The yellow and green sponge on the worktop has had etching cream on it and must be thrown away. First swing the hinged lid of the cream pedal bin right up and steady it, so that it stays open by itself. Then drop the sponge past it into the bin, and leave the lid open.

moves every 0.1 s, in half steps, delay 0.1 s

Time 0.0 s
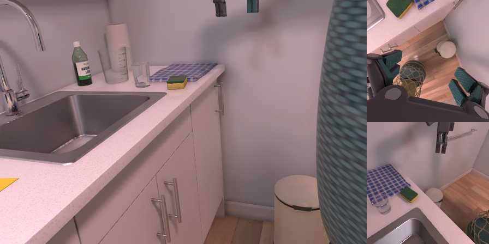C521 R541510522500600500591500542112e637415460

hold
R504516501504498494500
R511540502510496486495
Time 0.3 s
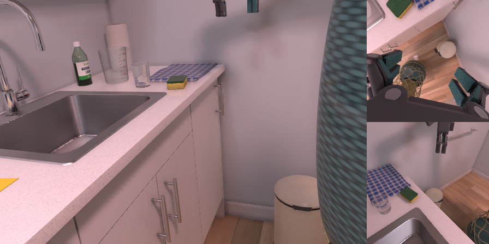C521 R541510522500600501591500542112e637415460

R516556503513494483500
R517560505514494480496
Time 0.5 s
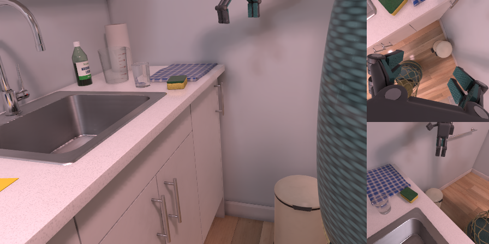C521 R543516523506600505590492544107e634414459

R521564505515494478500e445496490
R524574507517492475495
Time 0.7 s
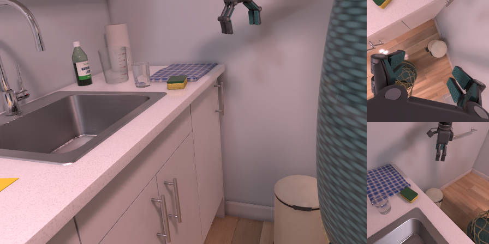C521 R546524524516598512587480545103e626414457

R526586508518490472500
R528592507519490470496e403508483
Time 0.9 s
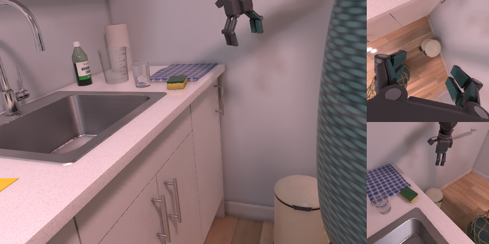C521 R549534525525595519583469547099e617414456

R529596505519488470500e396516488
R531600504519488470495e388526489
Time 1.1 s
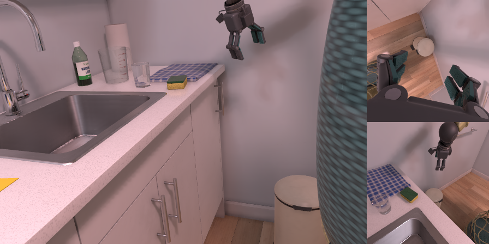C521 R552545525535590527576456548095e606416455

R531602504515488471500e385536492
R530602502512488473495e389546499
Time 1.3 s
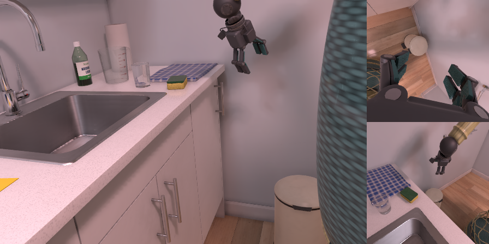C521 R555553526542585532570447548090e599417455

R530602500510488475500e393554504
R529604498509488478495e398562506
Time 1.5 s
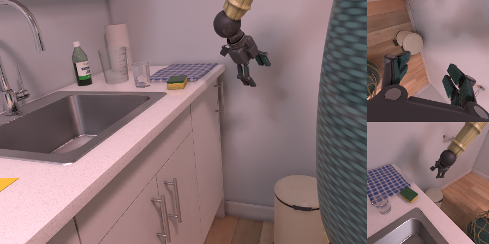C521 R558565526548579537563439548086e587422455

R530604496506488481500e427568528
R530604496504486482496e454574550
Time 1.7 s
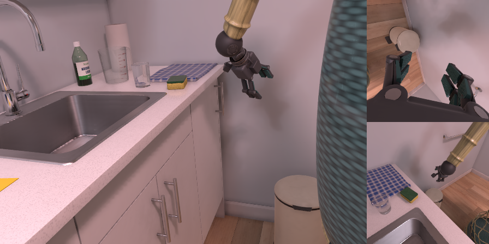C521 R561576526553574542555433549081e576429456

R532606495503486484500e468578558
R529604492504488486495e480582562
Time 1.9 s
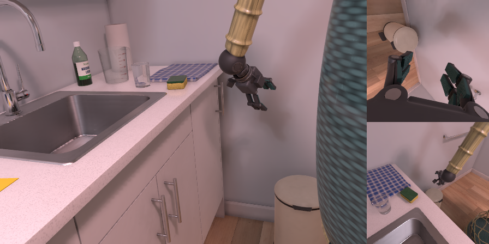C521 R565588526556570545548428551077e571437461

R528602488502488489500e480584558
R530604487500486489496e488588562
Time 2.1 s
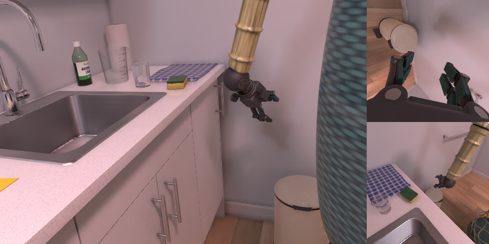C521 R568599525557566549542426552072e569447468

R530604487501486491500e479590550
R529604486502486495495e470590536
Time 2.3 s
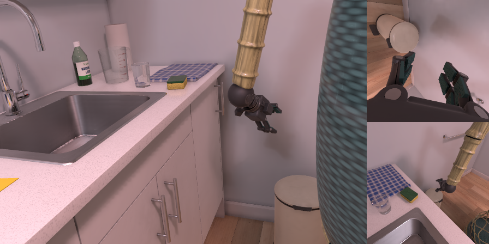C521 R572614523557563552534424555068e565461477

R527600482505486496500e473592533
R527602480505486496496e496600548
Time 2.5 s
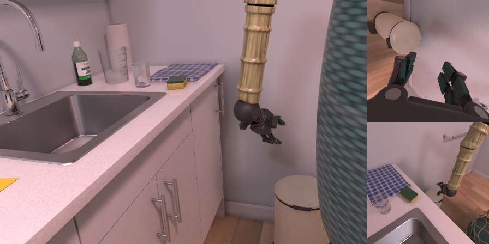C521 R574623522556562555531423555064e564466479

R527602480506486498500e502606548
R529602479508486497495e482608528
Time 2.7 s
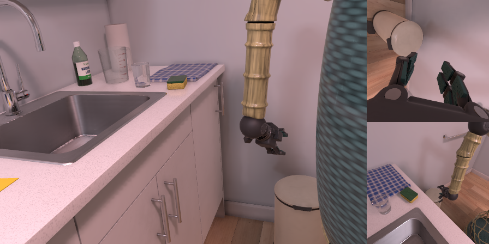C521 R578637519553559561526421555060e563484486

R528600477510486499500e476614517
R525600474513486500496e505622532
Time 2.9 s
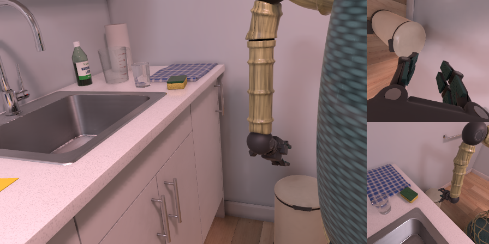C521 R581648517550556565523418553055e560496488

R527600475515486499500e502628523
R529602475517486500495e484632502
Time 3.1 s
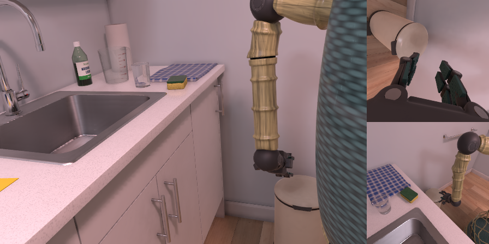C521 R584660514547553571520416550051e561511491

R526598472519486500500e487638494
R526598472521488499496e517644505
